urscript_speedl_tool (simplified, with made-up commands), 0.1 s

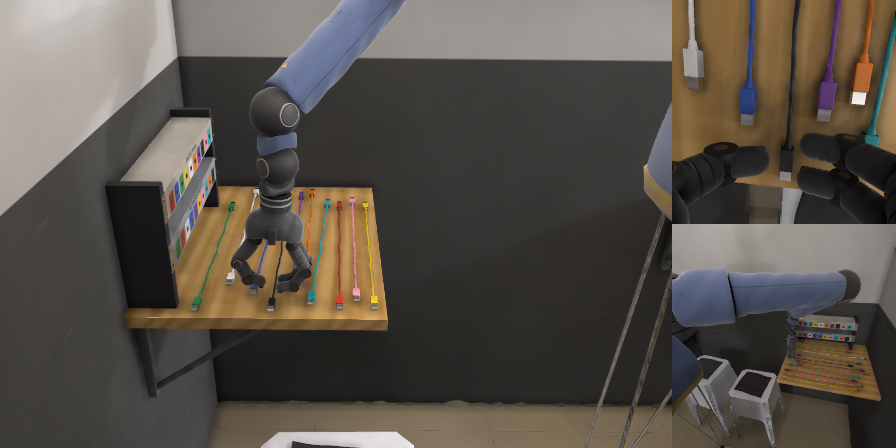R -126 671 994, -9 100 -2, 100 9 -1, 23, tips 0 -24 159, 15 22 160, -15 22 160. Base. Camera 1557, 0 47 88, 100 -1 0

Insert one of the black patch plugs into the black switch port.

speedl(in_tool([-0.002, 0.001, 0.030, 0.00, 0.00, 0.00]), a=5)
rq_move(217)
set_thumb([0.000, 0.000, 0.000])
set_index([0.000, 0.000, 0.000])
set_middle([0.000, 0.000, 0.000])
set_base([0.000, 0.000, 0.00])
